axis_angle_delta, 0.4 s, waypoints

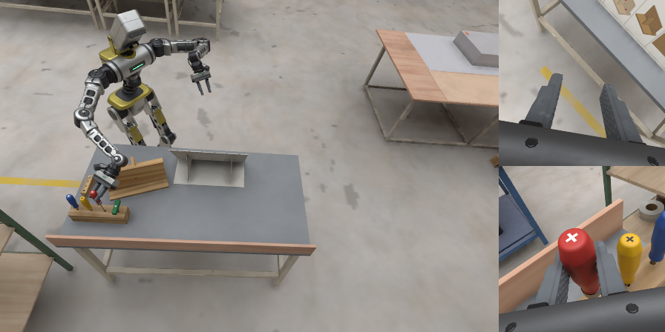R 515 -691 218, 5 -91 -42, -100 -5 0, 27. L 490 167 306, 55 -20 -82, -35 -94 -1, 42. Base. Camera 1411 -913 1437, -27 54 -79, 82 56 10

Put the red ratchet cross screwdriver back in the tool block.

right position: 0.1 0.0 -0.9; gripper: 0.0
left position: 0.0 0.0 0.0
base: 0.0 0.0 0.0
